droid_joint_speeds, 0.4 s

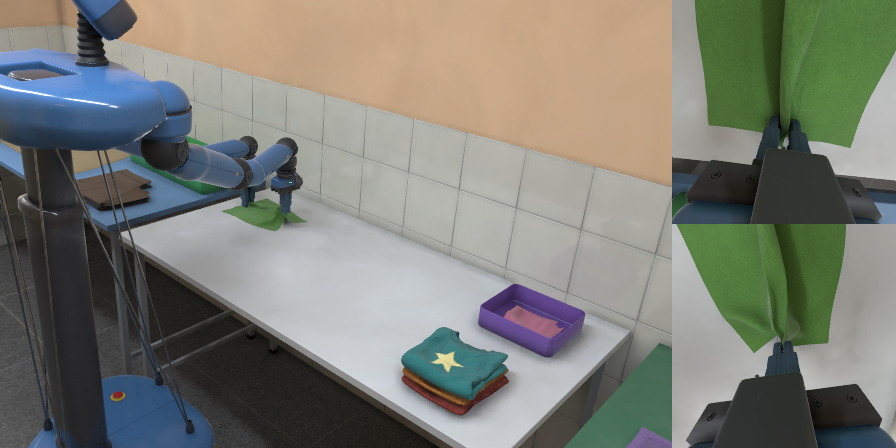R joints -17 57 39 0 -96 -68, 694 -24 61, 0 0 -100, 100 -9 0, 2. L joints -2 54 37 0 -90 -93, 712 194 13, 0 0 -100, -100 9 0, 17. Torso joints 572. Base. Camera -817 -1533 953, 70 59 -40, 66 -75 5

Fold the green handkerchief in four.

[0.00, -0.01, 0.02, 0.00, -0.01, 0.00, 0.99, 0.01, 0.03, -0.06, 0.00, 0.00, -0.01, 0.98, 0.000, 0.000, 0.000, 0.000]
